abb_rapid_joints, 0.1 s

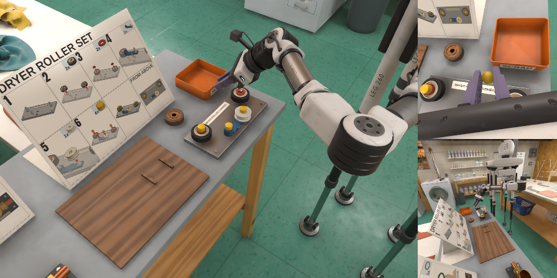R joints -4 98 89 128 124 69 -73, 497 -462 96, 33 -60 -73, -87 -49 1, 20. Torso joints 609. Base. Camera 1085 114 763, -46 -49 -74, -73 68 1
MoveAbsJ [-3.8,98.0,88.9,128.4,123.9,68.7,-73.3], vmax, fine, tool0;
g_MoveTo 19.8;
Set_torso [608.7];
Set_base [0.0,0.0,0.0];

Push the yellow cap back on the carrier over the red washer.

MoveAbsJ [-3.7,97.6,89.5,135.5,126.2,70.4,-77.0], vmax, fine, tool0;
g_MoveTo 0.0;
Set_torso [612.5];
Set_base [-0.1,-0.2,0.0];
